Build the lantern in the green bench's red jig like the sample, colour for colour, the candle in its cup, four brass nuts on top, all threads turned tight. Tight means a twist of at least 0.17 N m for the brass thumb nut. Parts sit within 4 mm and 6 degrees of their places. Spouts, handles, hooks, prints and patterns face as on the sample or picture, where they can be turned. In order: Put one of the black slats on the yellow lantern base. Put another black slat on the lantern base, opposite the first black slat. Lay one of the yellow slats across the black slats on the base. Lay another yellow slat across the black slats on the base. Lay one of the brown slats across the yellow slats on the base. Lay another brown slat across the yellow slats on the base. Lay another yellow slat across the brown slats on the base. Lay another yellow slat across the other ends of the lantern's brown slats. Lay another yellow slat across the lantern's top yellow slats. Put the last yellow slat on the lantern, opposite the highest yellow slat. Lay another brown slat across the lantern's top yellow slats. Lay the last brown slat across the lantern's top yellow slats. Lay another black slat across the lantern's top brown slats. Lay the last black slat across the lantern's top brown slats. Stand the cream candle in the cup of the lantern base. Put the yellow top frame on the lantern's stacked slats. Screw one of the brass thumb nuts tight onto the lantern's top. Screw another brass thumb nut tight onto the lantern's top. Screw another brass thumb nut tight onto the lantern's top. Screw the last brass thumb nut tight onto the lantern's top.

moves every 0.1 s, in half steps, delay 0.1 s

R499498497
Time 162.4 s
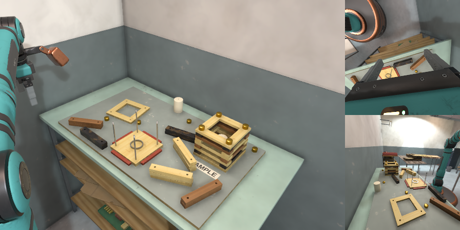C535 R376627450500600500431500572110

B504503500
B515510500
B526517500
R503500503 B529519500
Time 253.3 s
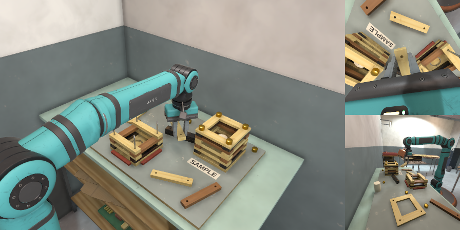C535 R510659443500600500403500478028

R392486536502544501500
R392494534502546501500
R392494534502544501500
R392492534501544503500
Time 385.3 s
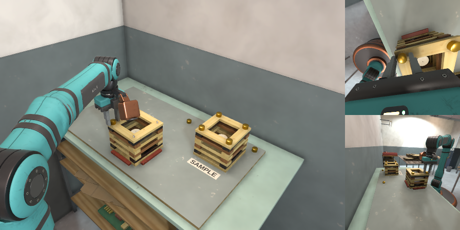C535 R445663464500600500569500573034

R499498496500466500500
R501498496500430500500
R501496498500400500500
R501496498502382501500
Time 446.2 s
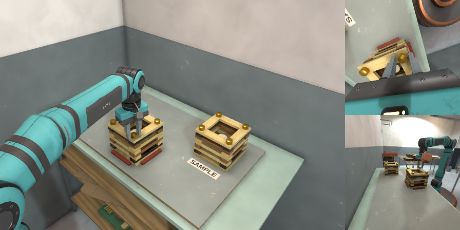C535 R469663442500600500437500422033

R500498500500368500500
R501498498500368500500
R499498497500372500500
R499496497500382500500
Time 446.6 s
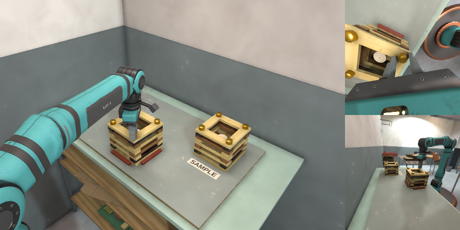C535 R469663443500600500516500401033

R499498497500398500500
R501498498498434499500
R499498497498470499500
hold
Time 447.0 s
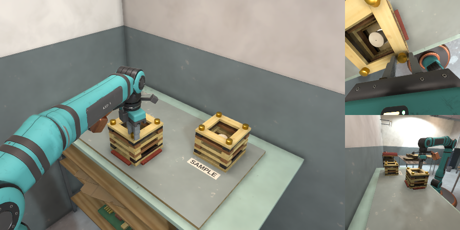C535 R469663442500600500566500425033

R499498497500500500467
hold
hold
hold
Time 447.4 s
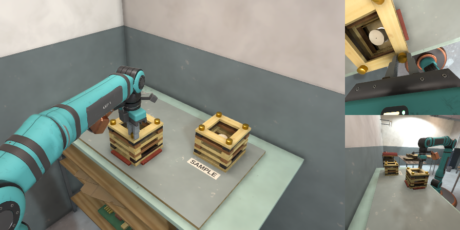C535 R469662442500600500567500426024

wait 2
R501498498500534500500
R501498498500568500500
R501498498500600500500
R501498498500616500500
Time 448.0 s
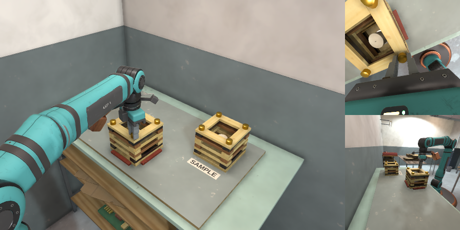C535 R469662442500600500552500415023

R501498498500624500500
R501498498500626500500
R501498498500626500500
R501498498500626500500
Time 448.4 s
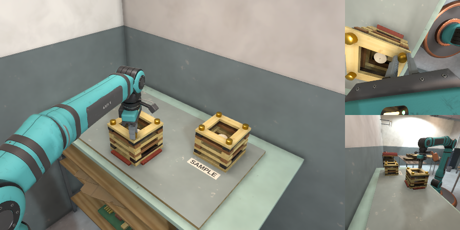C535 R469663443500600500480500402023

R501498498500628500500
R499498497500628500500
R499498496500626500500
R499498496500624500500
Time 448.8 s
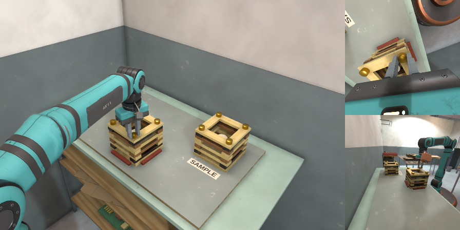C535 R469663443500600500415500447023

R499498496500626500500
R499498496500626500500
R499498496500626500500
R499498496500624500500
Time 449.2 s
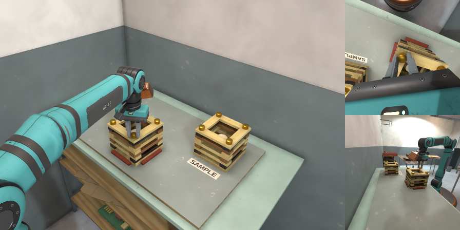C535 R469663443500600500406500533023

R499498496500626500500
R499498497500626500500
R497496497500626500500
R497496497500624500500
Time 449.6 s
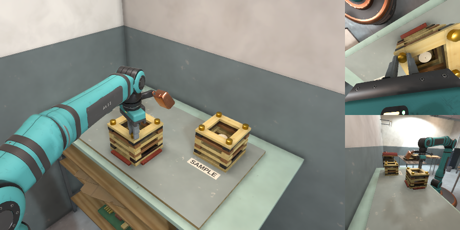C535 R469663443500600500450500586023

R497496497500624500500
R499496497500626500500
R499496497500626500500
R499496497500626500500
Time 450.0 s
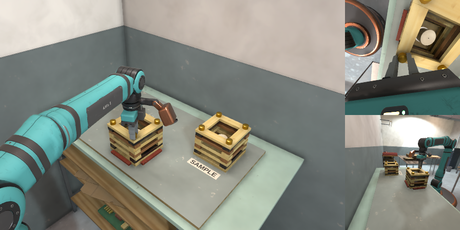C535 R469663442500600500527500596023

R499496497500626500500
R498496499500620500500
R498496499500592500500
R498496499500558500510
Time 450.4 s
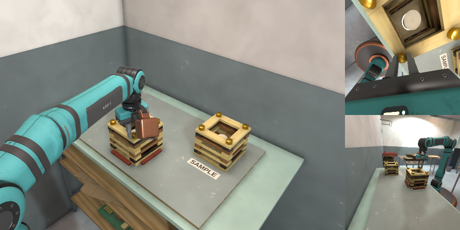C535 R469663442500600500588500548023

R498496499500528500500
hold
hold
R501498498500494500500
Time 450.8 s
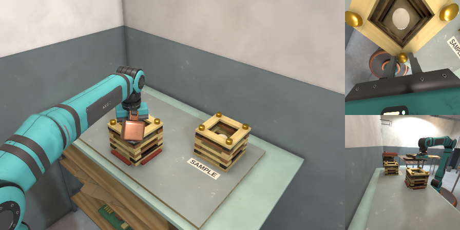C535 R469662443500600500597500523033

R501498498500464500500
R499498497500430500500
R499498497500398500500
R499498497500380500500
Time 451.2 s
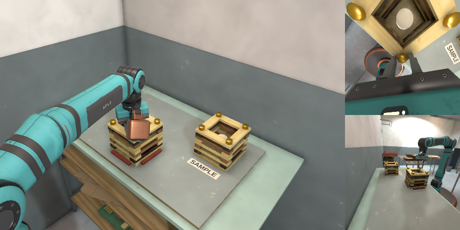C535 R469662443500600500591500542033

R499498497500372500500
R499498497500370500500
R499498497500370500500
R501498498502368501500
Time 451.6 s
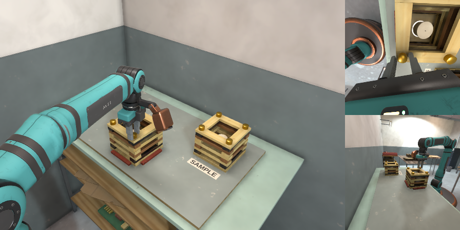C535 R469662443500600499535501594033

R501498498502368501500
R499498497502370501500
R499498497500370500500
R499498497500370500500
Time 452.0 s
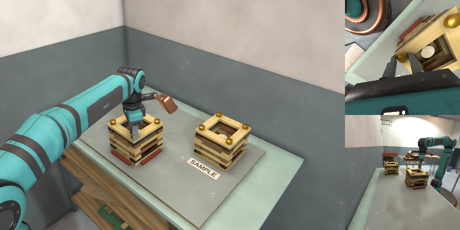C535 R469663443500600500454500589033

R501498498502370501500
R499498497502370501500
R499498497502370501500
R499498497500370500500
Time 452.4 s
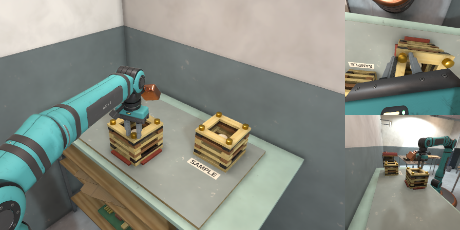C535 R469663443500600500403500526033

R501498498500370500500
R501496498500368500500
R501496498499368502500
R499498497499370502500
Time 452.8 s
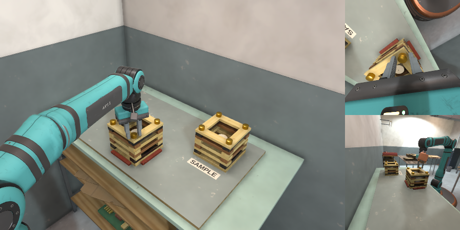C535 R469663442501600500416501445033

R498498499499370502500
R498498499500370500500
R499498497500370500500
R499498497500372500500
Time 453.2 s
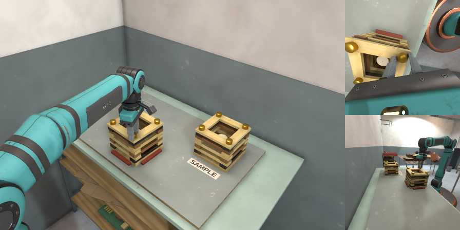C535 R469662443500600500494500400033

R501498498499382502500
R501498498500398500500
R501498498498434499500
hold
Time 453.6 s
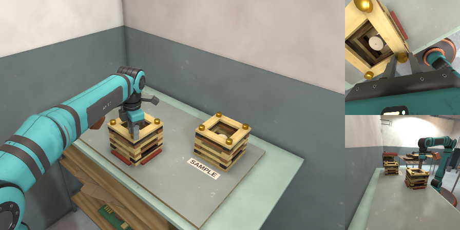C535 R469663443499600500556501417033

hold
R498498499500500500467
R499498497
hold
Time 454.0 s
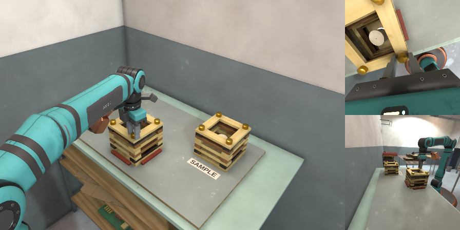C535 R469662443500600500567500426024

hold
hold
hold
R499498497500532500500
R499498497500568500500
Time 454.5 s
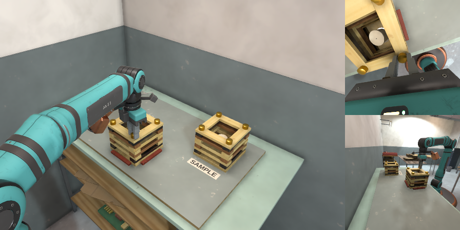C535 R469662443500600500566500425023

R499498497500600500500
R499498497500616500500
R499498497500622500500
R499498497500626500500
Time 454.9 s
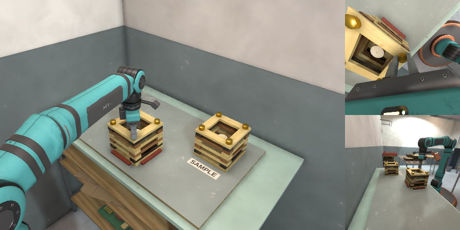C535 R469662443500600500509500400023

R499498497500626500500
R499498497500626500500
R499498497500624500500
R499498497500624500500
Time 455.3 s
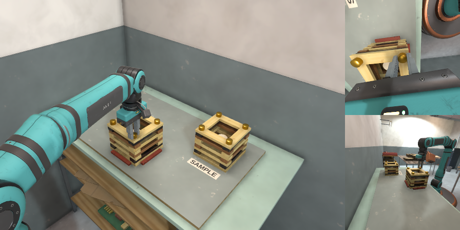C535 R469663443500600500435500424023

R499498497500626500500
R499498497500626500500
R499498497500626500500
R499498497500626500500
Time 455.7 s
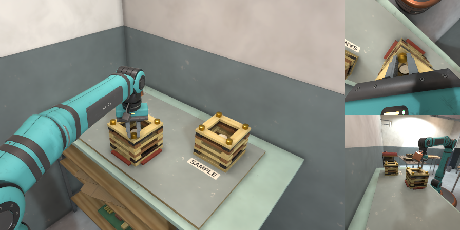C535 R469663443500600500400500494023

R499498497500626500500
R499498497500626500500
R499498497498624499500
R499498497498624499500
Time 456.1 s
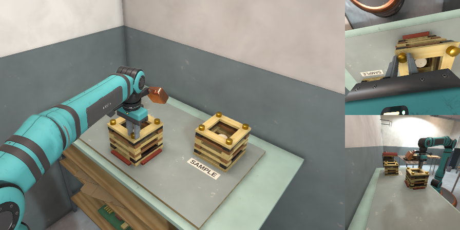C535 R469663443500600500426500568023

R499498497500626500500
R499498497500626500500
R499498497500626500500
R499496497500624500500
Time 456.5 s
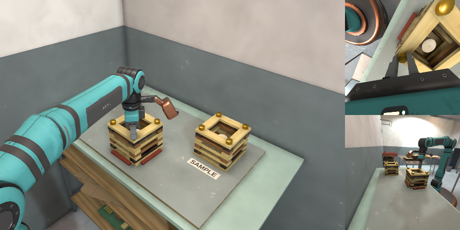C535 R469663443500600500497500600023

R499496497500626500500
R499496497500626500500
R499496497500626500500
R499496497500622500500
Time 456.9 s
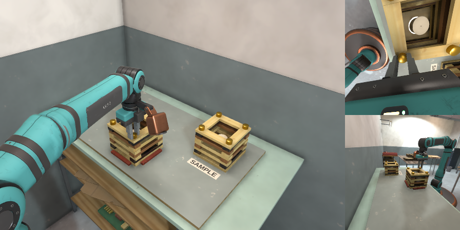C535 R469663443500600500569500573023

R499496497500596500500
R499496497500564500500
R501496498499536502500
hold
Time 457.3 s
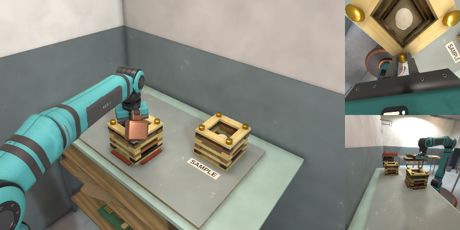C535 R469663443500600500596500529024

hold
hold
R499496497500510500515
hold
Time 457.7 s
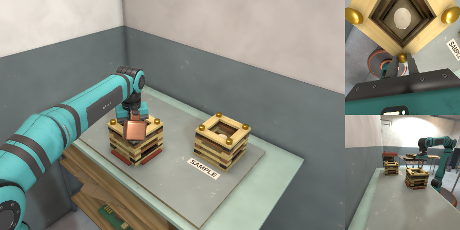C535 R469663443500600500596500527026

hold
hold
R501492498
R501480498
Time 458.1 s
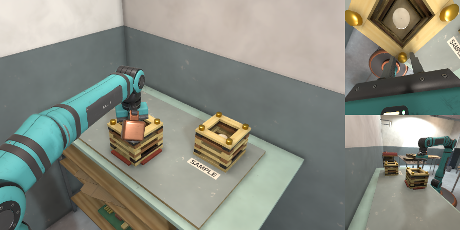C535 R469662443500600499597500524038

R499454497500500500540
R498426495500498500540
R491406488502492501540
R483402477502482501537
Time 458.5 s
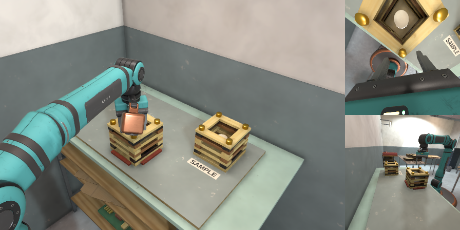C535 R469653442500600499597500524078

R473416469500472500500
R468436463500468500500
R470456466500470500500
R475468470500474500500
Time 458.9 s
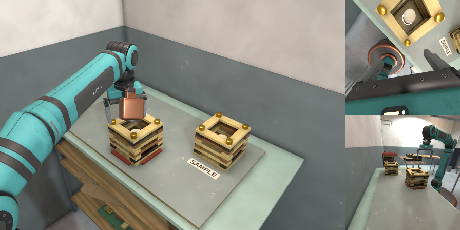C535 R464639437500600500592500540110

R481476476500482500500
R486482485500488500500
R491488490500492500500
hold
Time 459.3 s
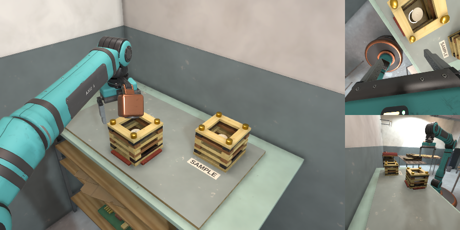C535 R461635433500600500586500550110

R499498497
hold
hold
hold
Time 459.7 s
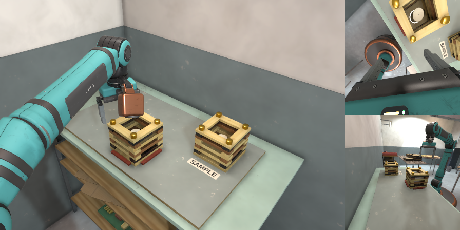C535 R461635433500600500586500552110

hold
R499498497
hold
hold
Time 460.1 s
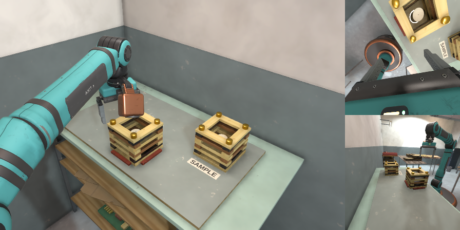C535 R461635433500600500586500552110

done
